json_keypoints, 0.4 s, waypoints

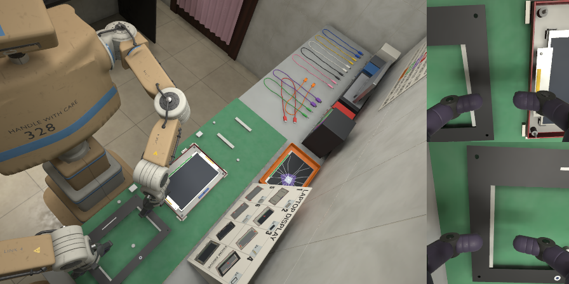R 423 -188 55, 0 1 -100, 0 100 1, 29, tips 0 -23 130, 0 23 130. L 424 61 55, 0 1 -100, 0 100 1, 29, tips 0 23 130, 0 -23 131. Base. Camera 601 -113 1012, -19 49 -85, 73 65 21
{"right": {"points": [423.0, -188.8, 175.3, 423.3, -212.6, 55.1, 423.5, -163.4, 55.4], "thumb": [0.0, -23.1, 130.1], "index": [0.0, 22.6, 130.4]}, "left": {"points": [423.8, 59.8, 175.2, 424.2, 85.4, 55.4, 424.1, 36.1, 55.1], "thumb": [0.0, 23.1, 130.1], "index": [0.0, -22.7, 130.7]}, "base": [0.0, 0.0, 0.000]}

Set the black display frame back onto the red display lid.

{"right": {"points": [423.0, -186.7, 175.7, 423.3, -210.6, 55.5, 423.5, -161.5, 55.8], "thumb": [0.0, -23.0, 130.0], "index": [0.0, 22.8, 130.3]}, "left": {"points": [424.0, 61.8, 175.1, 424.4, 87.1, 55.3, 424.4, 38.1, 54.9], "thumb": [0.0, 23.0, 130.1], "index": [0.0, -22.7, 131.4]}, "base": [0.0, -32.0, 0.000]}
